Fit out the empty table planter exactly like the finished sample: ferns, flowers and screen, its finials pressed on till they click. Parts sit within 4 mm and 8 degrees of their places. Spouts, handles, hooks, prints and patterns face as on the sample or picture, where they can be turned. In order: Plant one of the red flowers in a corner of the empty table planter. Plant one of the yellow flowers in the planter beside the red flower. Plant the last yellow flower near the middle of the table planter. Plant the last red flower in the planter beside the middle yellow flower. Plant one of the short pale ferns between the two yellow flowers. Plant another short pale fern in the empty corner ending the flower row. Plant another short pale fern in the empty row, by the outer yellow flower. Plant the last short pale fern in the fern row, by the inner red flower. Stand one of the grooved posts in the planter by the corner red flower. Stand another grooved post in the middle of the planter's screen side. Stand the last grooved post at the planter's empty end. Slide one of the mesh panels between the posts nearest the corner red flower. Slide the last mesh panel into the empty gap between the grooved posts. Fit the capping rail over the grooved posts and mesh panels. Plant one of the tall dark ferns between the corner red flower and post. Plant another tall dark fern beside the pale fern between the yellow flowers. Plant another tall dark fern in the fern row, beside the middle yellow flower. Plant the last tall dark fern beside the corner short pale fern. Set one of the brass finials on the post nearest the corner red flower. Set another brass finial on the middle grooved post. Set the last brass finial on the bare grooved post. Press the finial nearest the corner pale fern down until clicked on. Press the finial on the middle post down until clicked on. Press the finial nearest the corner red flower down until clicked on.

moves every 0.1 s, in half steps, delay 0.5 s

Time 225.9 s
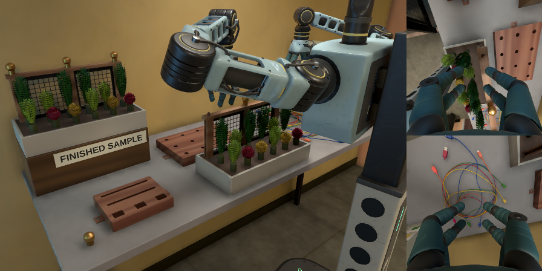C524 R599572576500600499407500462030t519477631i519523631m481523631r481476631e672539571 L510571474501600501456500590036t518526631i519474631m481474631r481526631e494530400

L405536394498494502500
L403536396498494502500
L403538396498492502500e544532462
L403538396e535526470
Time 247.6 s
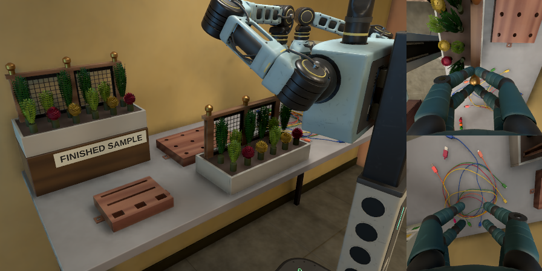C524 R599572577500600499407500462030t519477631i519523631m481523631r481476631e671539571 L564570524500600499439501580000t518507630i519494630m481493630r481506630e513511467

Lm500505499r500494499
Lm500506499r500494499
L498500500500500500500
Lt501500500i500501499m500504500r500497500
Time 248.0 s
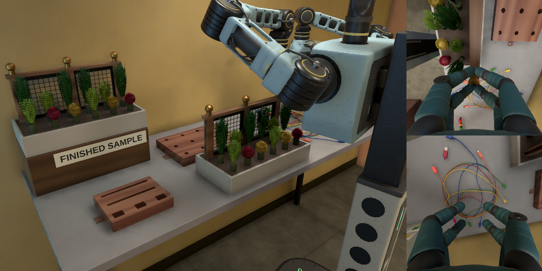C524 R599572576500600499407500462030t519477631i519523631m481523631r481476631e671539571 L564572524501600501439500580000t518507630i519494630m481492630r481507630e513512467

Lt500503501i500497501m500501501r500501501
Lt500504501i500495501m500498501r500502501
Lr500502501
L500496496t500509500i500490500m500489501r500511500
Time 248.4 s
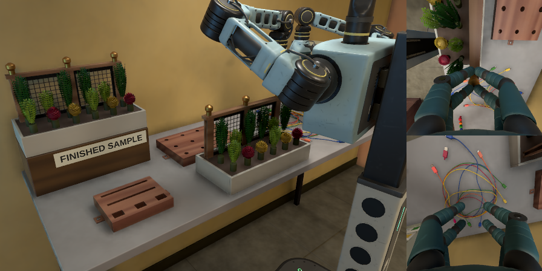C524 R599572576500600499407500462030t519477631i519523631m481523631r481476631e671539571 L565572524502600502440500580000t518507630i519494630m481492630r481507630e512513467

L500476496t500520500i500480500m500474500r500526500
L498452494t500527500i500473500m500467500r500539498
L489428488m500477500r500527499
L475420473t500511499m500489499r500512499
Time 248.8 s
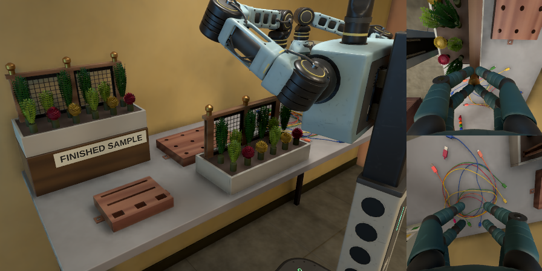C524 R599572577500600499407500462030t519477631i519523631m481523631r481476631e671539571 L564572524502600502440500580004t518511631i519490631m481492630r481508631e512512466

L446436448r500500501
L418460426r500497501
L400478411498500502500
L391488403
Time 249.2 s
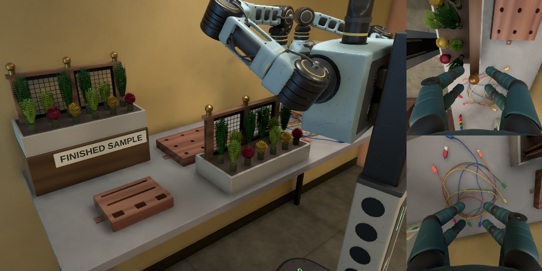C524 R599572577500600499407500462030t519477631i519523631m481523631r481476631e671539571 L564566524501600501439500580051t518535632i519468632m481464631r481538631e513510465

L391490403
L391490403
L391490403e462530378
L391490401
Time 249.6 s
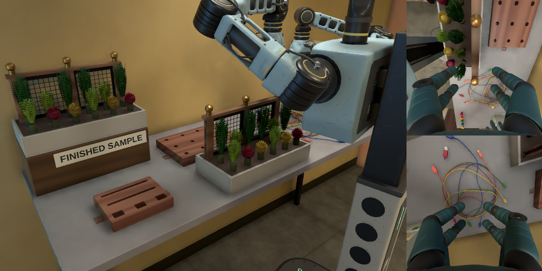C524 R599572577500600499407500462030t519477631i519523631m481523631r481476631e671539571 L553557514501600502439499580060t518538631i519462631m481462631r481539631e505509453

L391490401496500502500
L391490401
L391492403
L391492403
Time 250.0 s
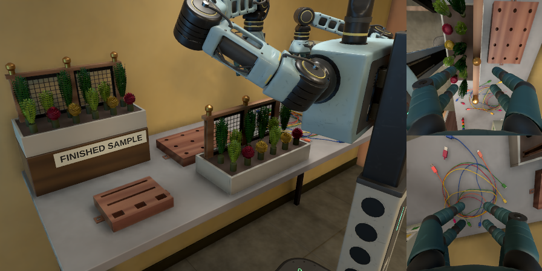C524 R599572577500600499407499462030t519477631i519523631m481523631r481476631e672539571 L535555499501600502439499580060t518538631i519462631m481462631r481538631e496514433

L391490403
L393490405
L402492411496500504500
L414494422
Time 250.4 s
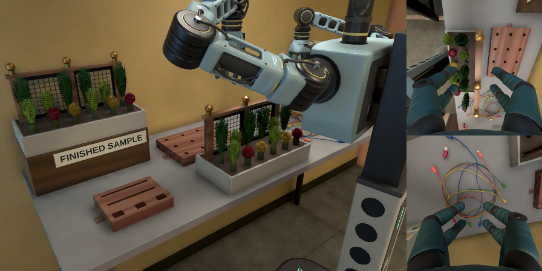C524 R599572577500600499407500462030t519477631i519523631m481523631r481476631e672539571 L517554484501600501439500580060t518538631i519462631m481462631r481538631e493521414

L435494439e516516459
L454496458e513506471
L475498475
hold
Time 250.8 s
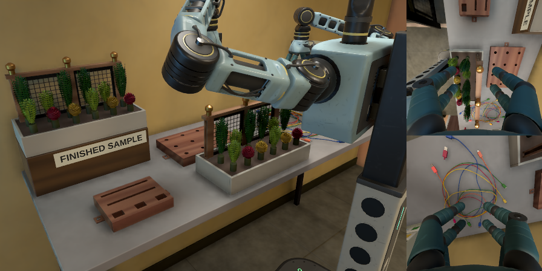C524 R598572576500600499407500462030t519477631i519523631m481523631r481476631e672539571 L499552469500600501439500580060t518538631i519462631m481462631r481538631e495529399

hold
hold
hold
hold
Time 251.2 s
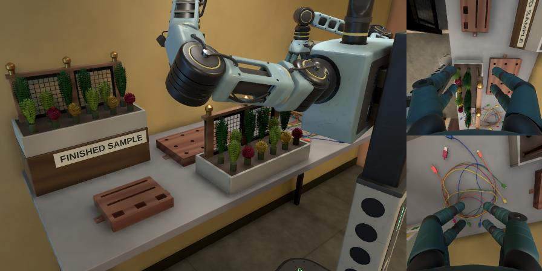C524 R598572576500600499407500462030t519477631i519523631m481523631r481476631e672539571 L490551461499600500439500580060t518538631i519462631m481462631r481538631e498531393

hold
hold
hold
hold
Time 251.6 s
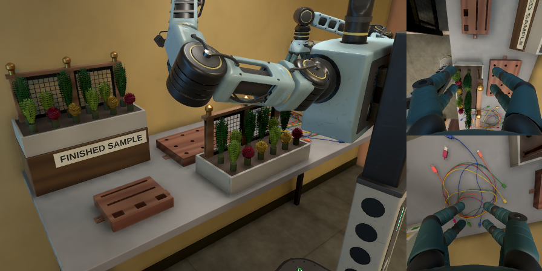C524 R598572576500600499407500462030t519477631i519523631m481523631r481476631e672539571 L489551460499600499439500580060t518538631i519462631m481462631r481538631e498531393

hold
hold
hold
hold
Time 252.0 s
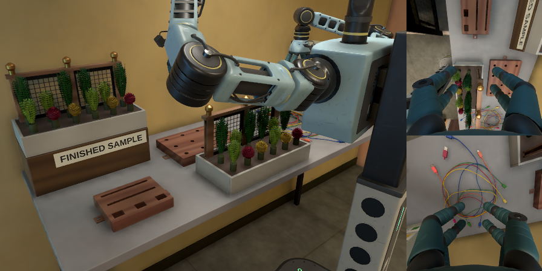C524 R598572576500600499407500462030t519477631i519523631m481523631r481476631e672539571 L489551460499600499439500580060t518538631i519462631m481462631r481538631e498531393

done
